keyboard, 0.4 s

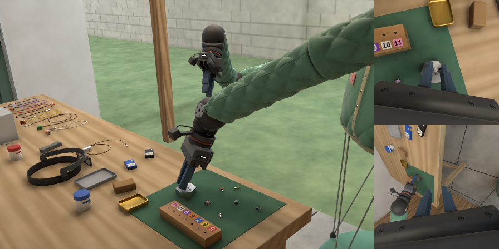R 42 383 1298, -18 76 -62, 39 64 67, 24. L -49 535 955, -43 90 -10, -22 0 97, 17. Camera 568, -2 36 93, 100 7 0

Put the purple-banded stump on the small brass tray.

L> d1 x10
